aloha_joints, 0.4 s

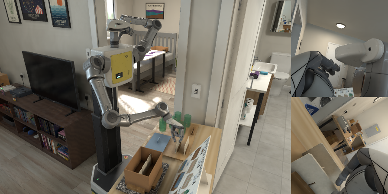R joints 38 22 -61 93 -5 -76 48, 672 -72 95, 25 -33 -91, 94 32 14, 5, tips 16 35 134, 17 66 135, 7 47 80, -11 44 71. L joints 54 120 74 139 -43 71 -53, 52 93 679, 36 -80 -48, -88 -11 -47, 104, tips 9 10 133, 25 -112 135, 6 -113 135, -11 -113 131. Torso joints 922. Camera 1196 -1059 904, -57 71 -41, 78 63 0
[0.937, 2.094, 1.290, 2.420, -0.756, 1.245, -0.918, 1.00, 0.009, 0.010, 0.133, 0.025, -0.112, 0.135, 0.006, -0.113, 0.135, -0.011, -0.113, 0.131, 0.659, 0.388, -1.065, 1.622, -0.093, -1.335, 0.829, 0.05, 0.016, 0.035, 0.134, 0.017, 0.066, 0.135, 0.007, 0.047, 0.080, -0.011, 0.044, 0.071, 0.922]

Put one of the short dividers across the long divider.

[0.937, 2.094, 1.290, 2.420, -0.756, 1.244, -0.917, 1.00, 0.009, 0.010, 0.133, 0.025, -0.112, 0.135, 0.006, -0.113, 0.135, -0.011, -0.113, 0.131, 0.649, 0.386, -1.072, 1.597, -0.103, -1.302, 0.833, 0.00, 0.017, 0.042, 0.134, 0.018, 0.057, 0.135, 0.007, 0.047, 0.080, -0.011, 0.044, 0.071, 0.922]
